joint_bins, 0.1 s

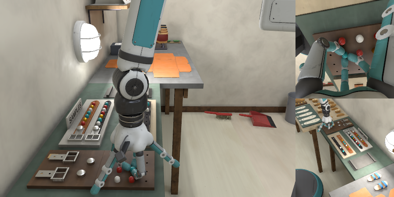R joints -45 69 96 0 14 83, 406 348 -1, 1 1 -100, 79 -62 0, 13, tips 0 -14 132, 111 -36 131, 9 12 132, -9 12 132, -111 -36 131. Torso joints 867. Base. Camera 134 798 437, 41 -82 -40, -90 -44 -1

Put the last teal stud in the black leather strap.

128 128 128 128 128 128 10 128 127 128 128 128 128 128 128 128 128 128 128 128 128 128 128 128 128 128
